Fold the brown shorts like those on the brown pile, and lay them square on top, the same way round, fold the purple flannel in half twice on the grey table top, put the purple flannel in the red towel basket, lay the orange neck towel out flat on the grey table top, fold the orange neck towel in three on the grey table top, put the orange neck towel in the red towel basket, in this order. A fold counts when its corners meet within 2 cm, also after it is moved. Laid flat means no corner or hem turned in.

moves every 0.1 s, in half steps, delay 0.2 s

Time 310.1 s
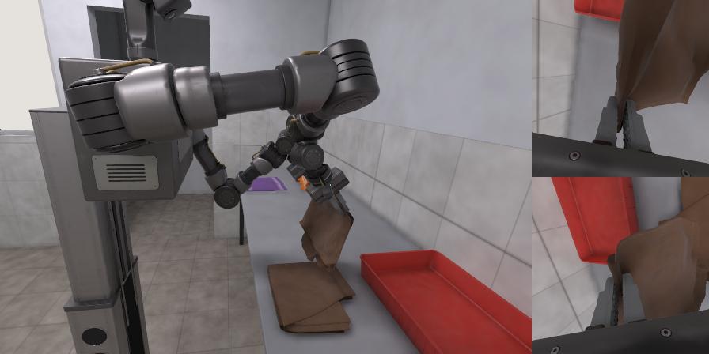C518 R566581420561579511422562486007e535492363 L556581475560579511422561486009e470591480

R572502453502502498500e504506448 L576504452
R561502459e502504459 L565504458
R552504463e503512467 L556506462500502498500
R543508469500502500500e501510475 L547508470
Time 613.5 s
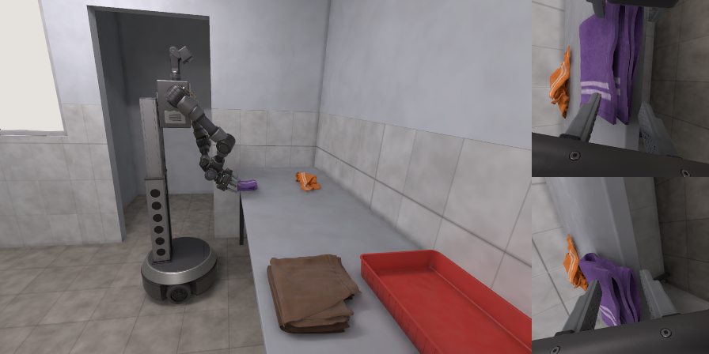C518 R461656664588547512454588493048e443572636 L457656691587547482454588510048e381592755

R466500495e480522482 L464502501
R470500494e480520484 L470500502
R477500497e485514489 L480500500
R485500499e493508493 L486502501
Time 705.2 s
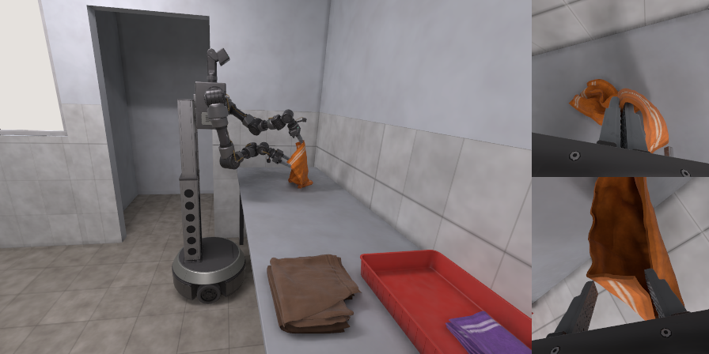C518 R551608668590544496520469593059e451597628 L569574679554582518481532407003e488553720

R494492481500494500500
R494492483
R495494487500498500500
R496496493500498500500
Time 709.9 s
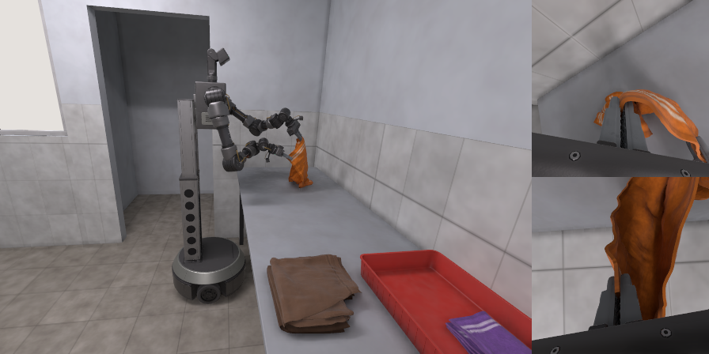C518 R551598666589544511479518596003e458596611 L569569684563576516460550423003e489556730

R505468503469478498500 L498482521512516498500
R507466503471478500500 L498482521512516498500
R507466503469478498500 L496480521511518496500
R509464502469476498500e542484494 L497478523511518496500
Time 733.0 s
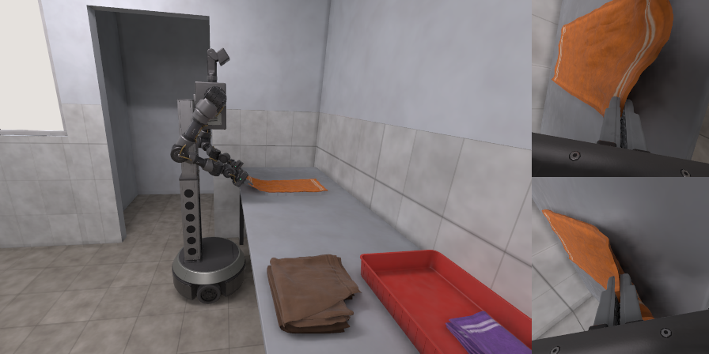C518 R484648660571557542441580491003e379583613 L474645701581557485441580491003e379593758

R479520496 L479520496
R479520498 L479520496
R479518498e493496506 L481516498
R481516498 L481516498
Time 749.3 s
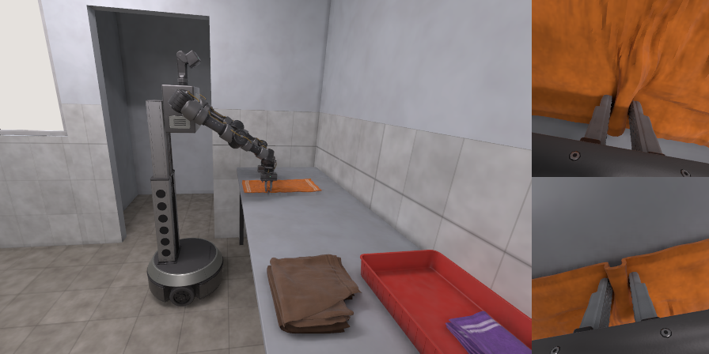C518 R513659664500600500401500486023e462563631 L506659713500600500401500485023e449559728

hold
hold
hold
R500504498500500500494 L498506500500500502494
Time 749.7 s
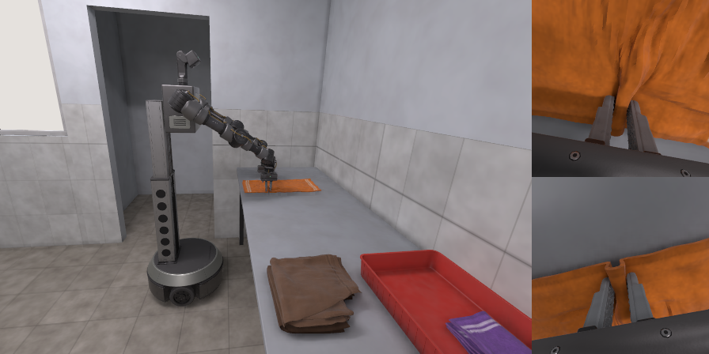C518 R513659664500600500401500486017e463562632 L506659713500600500401500485018e449559728

hold
hold
hold
R498506500500500500493 L498504500500500500493
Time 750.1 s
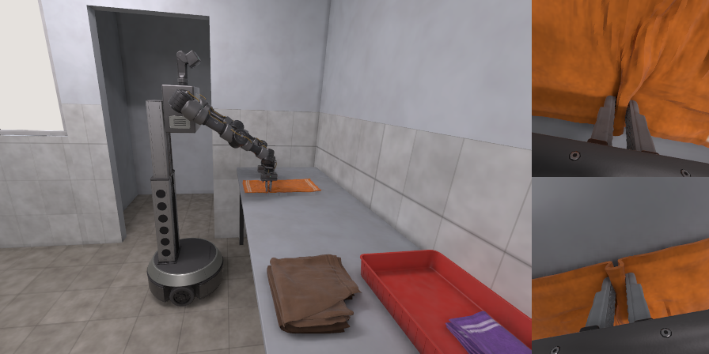C518 R513659664500600500401500485015e463563632 L506659713500600500401500485014e449559728

hold
hold
hold
R498506498500500500494 L498506500500500500494
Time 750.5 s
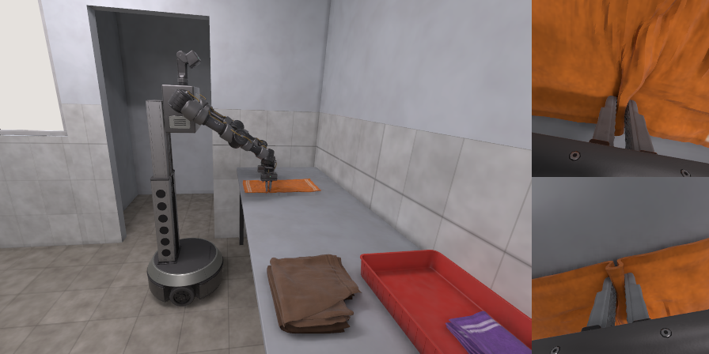C518 R513659664500600500401500485012e462563631 L506659713500600500401500485012e449559728

hold
L498506500500500502495
L498506500500500502495
hold
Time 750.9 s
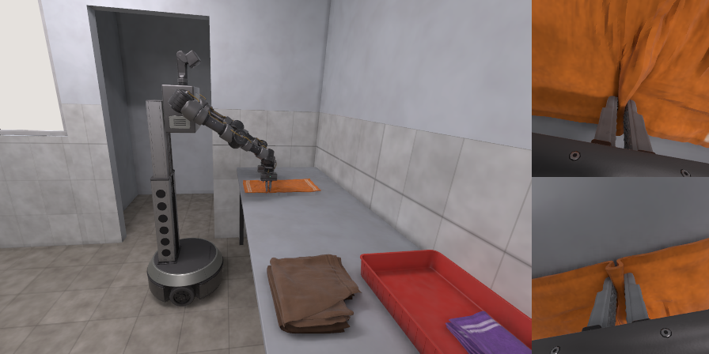C518 R513659664501600500401501486012e462563631 L506659713500600501401500485009e449559728

hold
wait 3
Le503492493
Le507484486
hold
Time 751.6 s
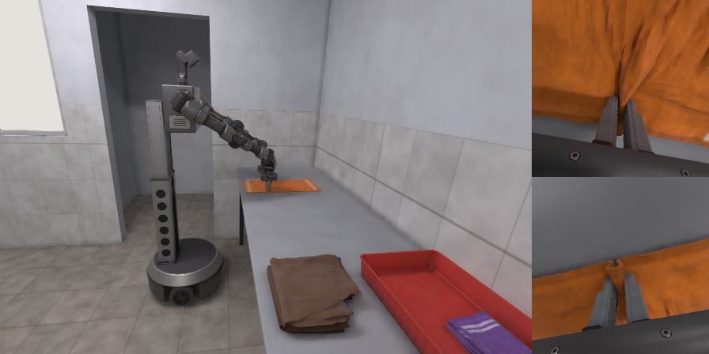C518 R513659664501600500401501486012e462563631 L506659713500600501401500485009e449559728

R500506500e502490512
Re506480521 Le501496496
Re507476525
hold
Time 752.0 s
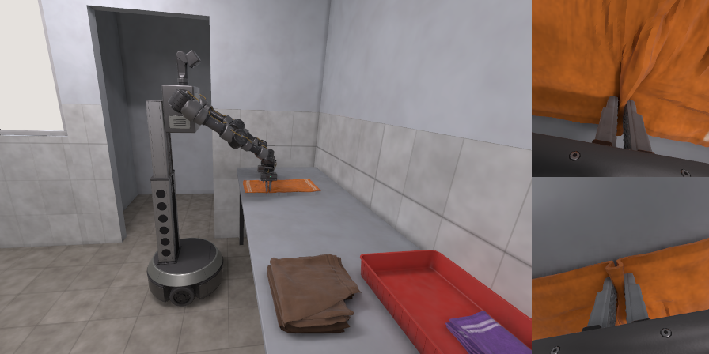C518 R513659664500600500401500485012e462563632 L506659713500600501401500485009e451557726

R500504498e503486516 L498504500e497508507
R500502498 L498502500e496512509
R500498498 L498500500e496510511
R500492500 L500494500e498504513
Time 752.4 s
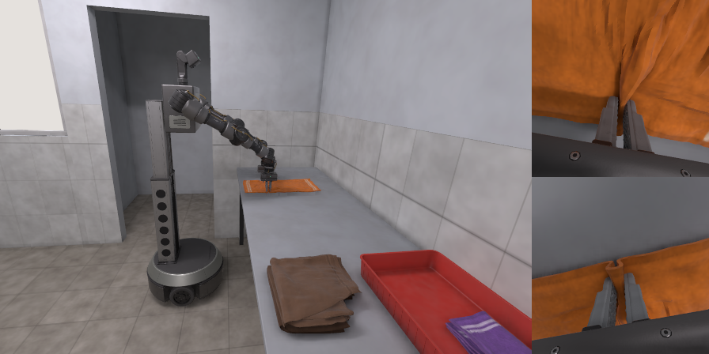C518 R513659664500600500401500486012e464559635 L506659713500600501401500485009e451556726

R500484500 L500486500e499502515
R502476500e508486498 L500476500e506490507
R502468500e511488492 L500468500e511480504
R504458501 L502458500500500498500e512480510
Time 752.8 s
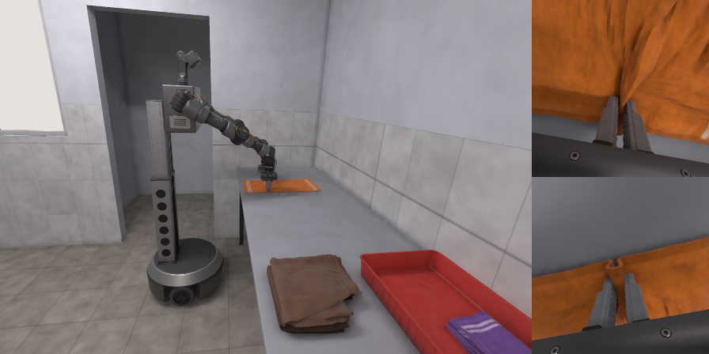C518 R513657664500600500401500485012e464557635 L507657713500600501401500485008e450557728

R502452500500500500500 L504450501
R506438499500500498500 L502440502500500498500
R506430499499500496500 L504430501500500498500
R508420500501500496500 L505420503
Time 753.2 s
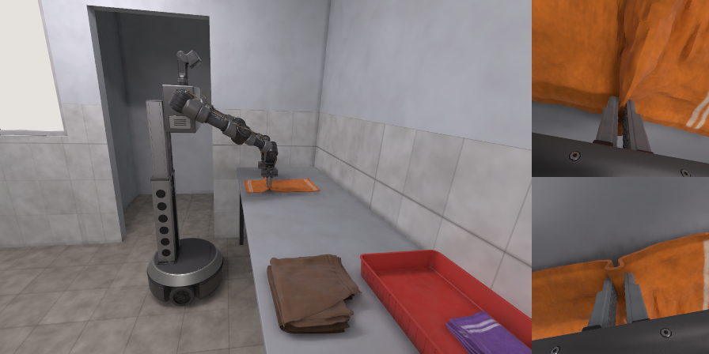C518 R514650664501600500401501486012e467556632 L507650713501600501401501485008e452555730

R507416503 L507416503500500498500
R506426501 L506426501502500498500
R509440504502500498500e519464492 L506440499501500496500e510476518
R505454503e524450489 L504452499e515464515
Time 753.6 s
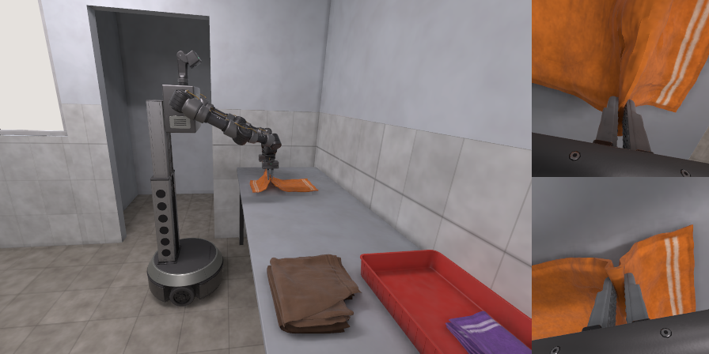C518 R515635664503600500401503486012e470554623 L509635714503600501401503485008e453553739

R502456502500500498500e527442484 L504454501e520446520
R500446498e527432480 L502444500e523432524
R500430498500500498500e528428478 L498430500500500498500e525422534
R500416498e527418474 L496416501e521412534
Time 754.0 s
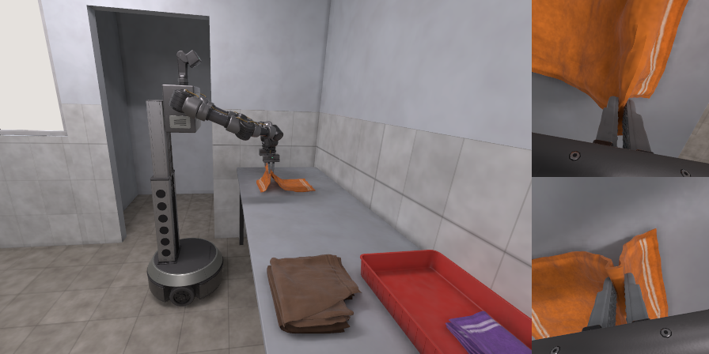C518 R517625665505600501401505486012e474545621 L510625713505600501401505485008e456546743

R494412499500500498500e523416475 L494414499500500498500e517414531
R492412500500500498500e520414478 L492412500e511416526
R492412500e514416479 L492412500500500498500e507414525
R491410498502500498500e510416480 L489410498502500498500e505416524
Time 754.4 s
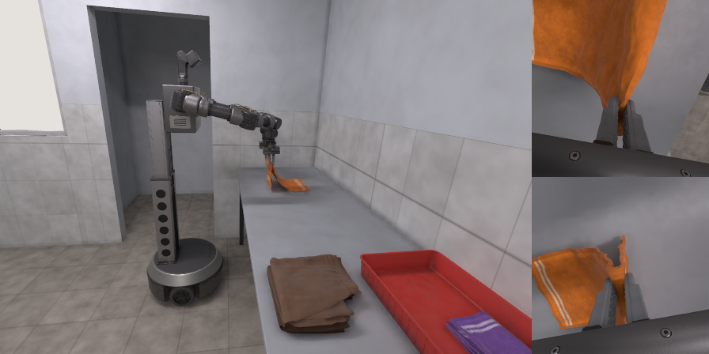C518 R517610664507600501401507486012e479531616 L509610713507600501401507485008e460530749

R489412498e506416480 L489412498502500498500e503420516
R487418498502498498500 L487418496502500498500
R485424499500498498500e500418488 L487422496500500498500e496420511
R485430499500500498500e496418489 L485430497500500498500e494422511
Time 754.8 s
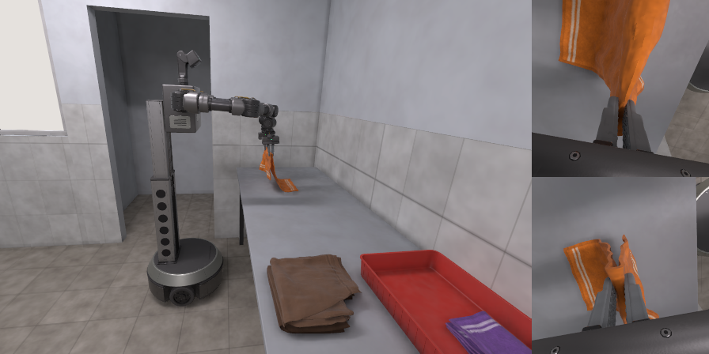C518 R515593664508600501401509486012e482514612 L508593713508600502401509485008e461514754

R481436498500500498500e494420489 L483436497500500498500e490424512
R475442497502500498500e491430486 L475442497500500498500e488432513
R469444496e487426484 L469442496e486426511
R460444494500500498500e485424485 L460444494500500498500e482424510
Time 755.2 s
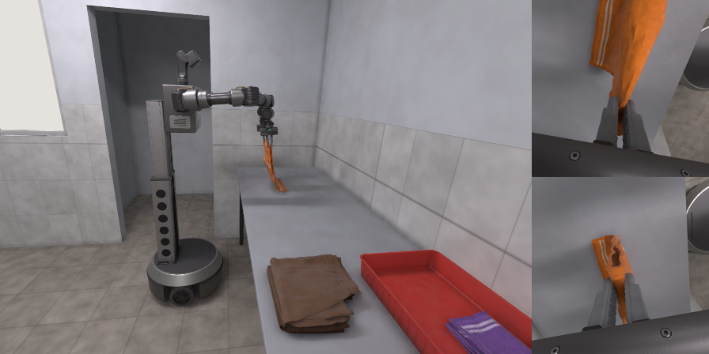C518 R512579664510599501402510486012e481499609 L505579713510599502402510485008e460500756

R454446493500500498500e481422486 L453448491502500498500e478422511
R447452492e477424486 L447454492e475424509
R445460493500500498500e475426487 L447460492500502498500e473426506
R445470493e475436489 L447468492500502498500e473434506
